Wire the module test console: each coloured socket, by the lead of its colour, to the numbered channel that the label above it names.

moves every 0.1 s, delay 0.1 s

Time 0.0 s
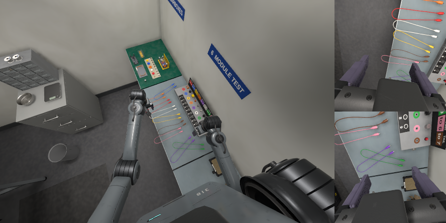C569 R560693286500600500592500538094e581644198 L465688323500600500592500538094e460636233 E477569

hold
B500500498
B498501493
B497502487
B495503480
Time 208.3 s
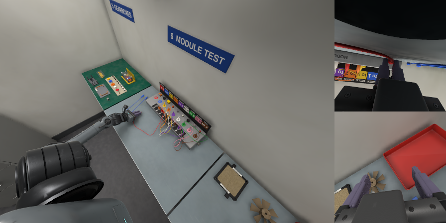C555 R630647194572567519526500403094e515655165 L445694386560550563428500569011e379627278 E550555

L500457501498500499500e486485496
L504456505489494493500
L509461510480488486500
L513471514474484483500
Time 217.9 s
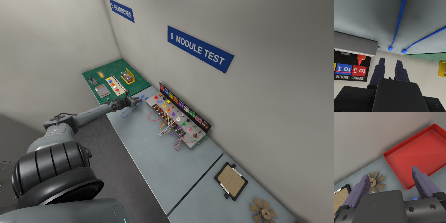C555 R630647194572567519526500403094e515655165 L444688417552550569420500560025e385614308 E550555

L503503504
L507506509
L514509517500499500500
L518512522
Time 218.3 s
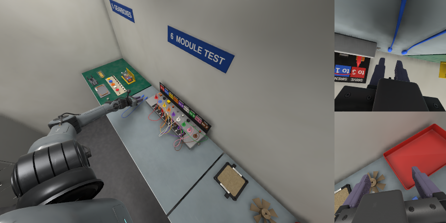C555 R630647194572567519526500403094e515655165 L448691422552550569420500560025e390617311 E550555

L518513521
L513512516
L508511510
L505509507
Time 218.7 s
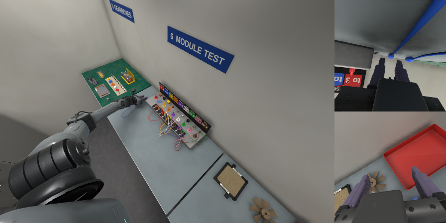C555 R630647194572567519526500403094e515655165 L453696428552550569420500560025e402621316 E550555

L503506503
L502504502
hold
hold
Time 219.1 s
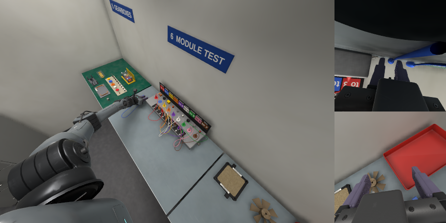C555 R630647194572567519526500403094e515655165 L454698429552550569420500560025e405622317 E550555

hold
L499500500500500500475
hold
L500500500
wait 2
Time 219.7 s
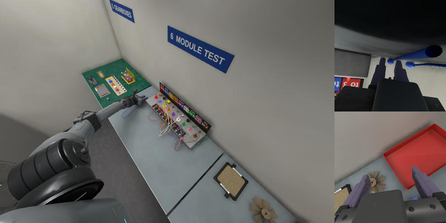C555 R630647194572567519526500403094e515655165 L454698429552550569420500560011e405622317 E550555

hold
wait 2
L500493500
L500484500
L499469500
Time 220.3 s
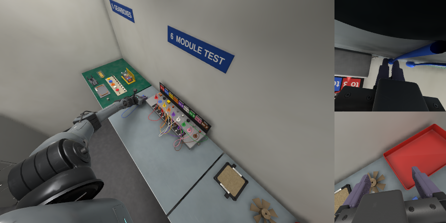C555 R630647194572567519526500403094e515655165 L454694430552550569420500560011e403621317 E550555

L500458499499499499500e473481496
L503456496491494492500e475481496
L506461491482489485500e480484496
L509470486476485481500
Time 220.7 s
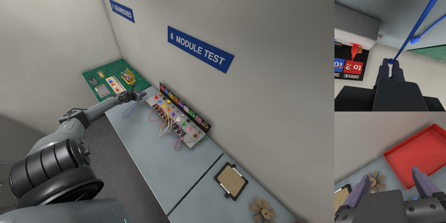C555 R630647194572567519526500403094e515655165 L455678428551553568416512554011e392613315 E550555

L510479483474483479500
L511487481473481480500
L511491481473480480500
L511492482473479481500
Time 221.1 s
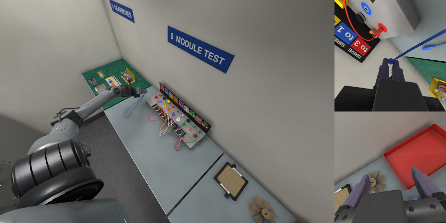C555 R630647194572567519526500403094e515655165 L459670420551562559417552517011e390614313 E550555

L511494483473478482500
L511494484473477483500
L511495483473477484500
L510495484473476485500e516511504
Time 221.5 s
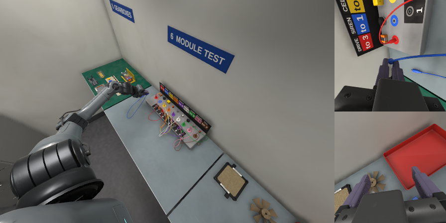C555 R630647194572567519526500403094e515655165 L464667412551572548440569460011e394619313 E550555

L510495484473475486500
L511495484473474488500
L510495484473473489500
L511497484474473489500e510497510
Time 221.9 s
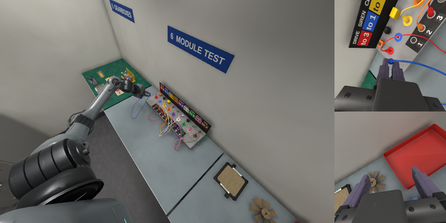C555 R630647194572567519526500403094e515655165 L468665405549579538472555422011e402622315 E550555

L511499483474472490500e499486512
L510504482474472492500e493479513
L510511483475472493500e494479512
L508522488478474494500e500489508
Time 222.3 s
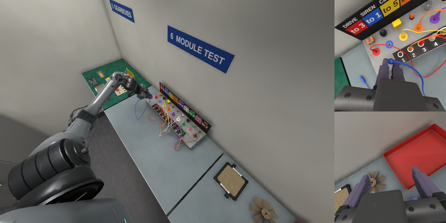C555 R630647194572567519526500403094e515655165 L473666397546586525520517404011e401615320 E550555

L504530494482478496500e509502504
L503528498490487498500
L503522500497496499500
L503517501
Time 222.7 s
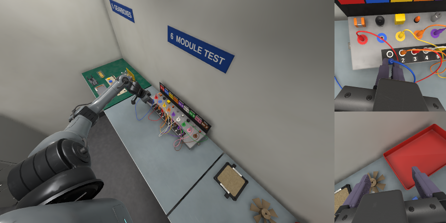C555 R630647194572567519526500403094e515655165 L475677396544588519541500409011e404617321 E550555

L505515503
L507511504
L509507504
L507503503
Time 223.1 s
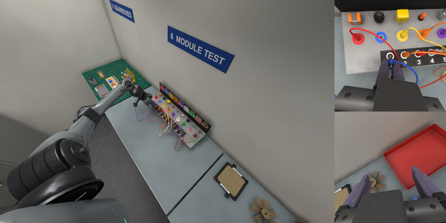C555 R630647194572567519526500403094e515655165 L478683397545587519540499409011e408619322 E550555

L505501502
hold
hold
L500500500
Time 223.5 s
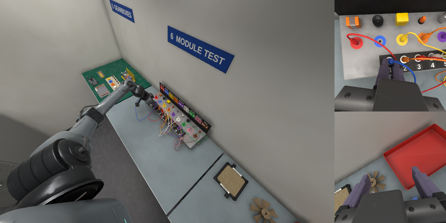C555 R630647194572567519526500403094e515655165 L479683397545587519540500408011e409619322 E550555

hold
L500501500
L500503501
L500505501
L500505500
L500505500
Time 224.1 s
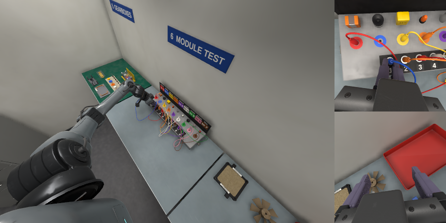C555 R630647194572567519526500403094e515655165 L479685398545587519540500408011e409619322 E550555

L499506499
L499505499
L499507499
L498508498
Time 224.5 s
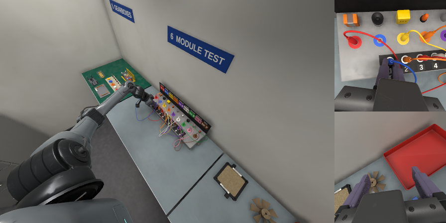C555 R630647194572567519526500403094e515655165 L479687397545587519540499408011e409620322 E550555

L498509498
L497511497
L497513497
L496515496
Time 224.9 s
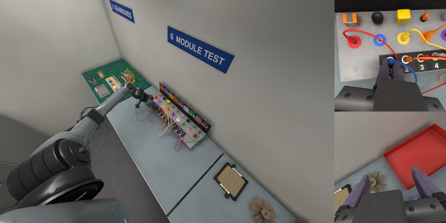C555 R630647194572567519526500403094e514656165 L479688397547586520540499408011e409620321 E550555

L496514495
L495516495
L499501499499500501500
L499501498499500502500
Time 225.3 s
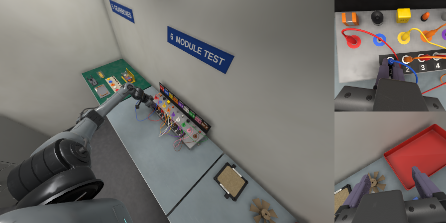C555 R630647194572567519526500403094e514656165 L479688397547586520540499408011e408621321 E550555

hold
hold
hold
hold
L499500500499500502500
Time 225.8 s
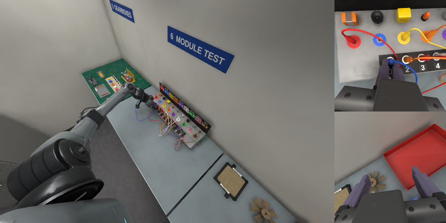C555 R630647194572567519526500403094e515656165 L479688397546586520540500408011e409620321 E550555

L500499501
hold
hold
L500499501500499500514
hold
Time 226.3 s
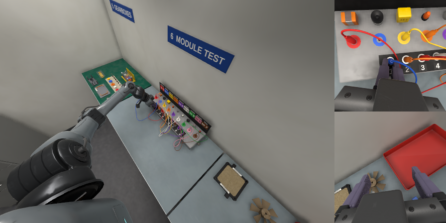C555 R630647194572567519526500403094e515655165 L479688398545587519540499408011e410620322 E550555

hold
hold
hold
hold
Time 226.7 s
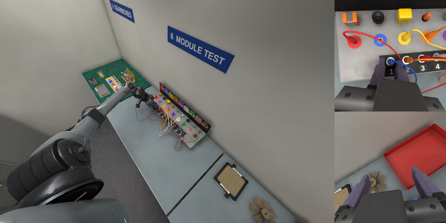C555 R630647194572567519526500403094e515655165 L479688398545587519541499409025e410620322 E550555

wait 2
L499497499
L497494498
L494488497
L490482496501502501500
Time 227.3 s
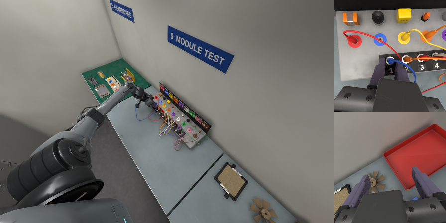C555 R630647194572567519526500403094e515655165 L478686397545587519541499409025e408619322 E550555

L484475496506507502500
L480470497512514503500
L477473501519521505500
L478480506523526507500
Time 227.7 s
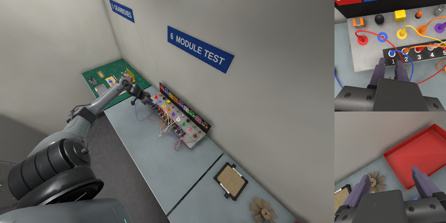C555 R630647194572567519526500403094e515655165 L470673396545586526522518404025e396613319 E550555

L480488510525527509500
L482494514526527510500
L482498515526527511500
L482500515526526513500
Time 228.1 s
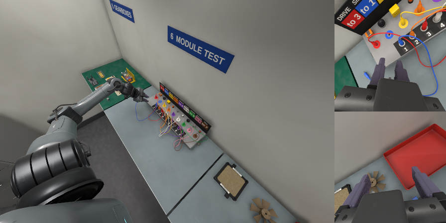C555 R630647194572567519526500403094e515655165 L462670401546580538483549415025e386607314 E550555

L483501515526525514500
L484502515526525515500
L484504514526524517500
L484504515526523518500
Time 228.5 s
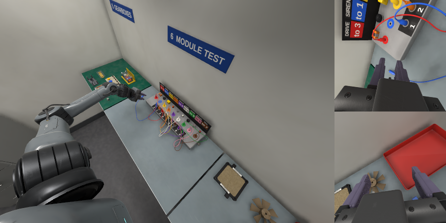C555 R630647194572567519526500403094e515655165 L455670407546573550444568453025e381602312 E550555

L484504515526522519500
L483505516526521520500
L483506516526520521500
L483507517525520522500
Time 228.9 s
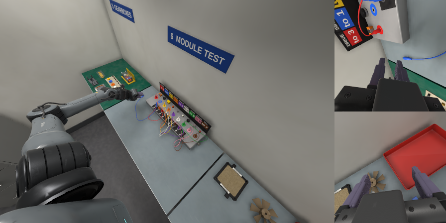C555 R630647194572567519526500403094e515655165 L447673415545563564415552508025e379598312 E550555

L482511517525519523500
L481515516525517523500
L484523510522515521500
L488527505518512518500
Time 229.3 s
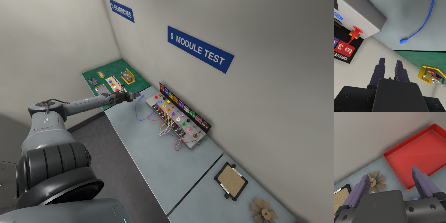C555 R630647194572567519526500403094e515655165 L440678421543554572410517541025e382599315 E550555

L493525501511506511500
L497518499504502504500
L499509499
hold
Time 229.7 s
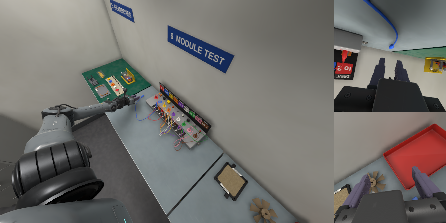C555 R630647194572567519526500403094e515655165 L437687422543550576413499550025e385606314 E550555

hold
hold
L502503504
L505506511
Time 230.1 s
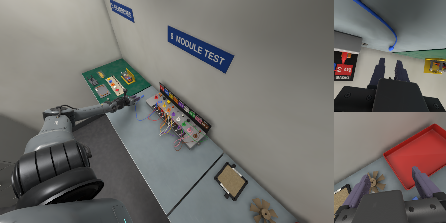C555 R630647194572567519526500403094e515655165 L438688423543550576413499550025e386606314 E550555

L510509520
L513513525499499499500
L514513523
L511512518499500500500
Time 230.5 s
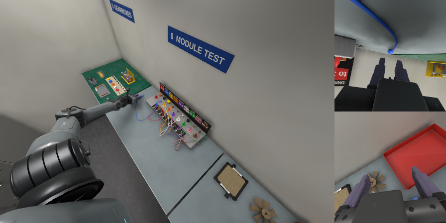C555 R630647194572567519526500403094e515656165 L443693432543550575413501549025e398615318 E550555

L506511512
L504509508
L502507504
L501504502
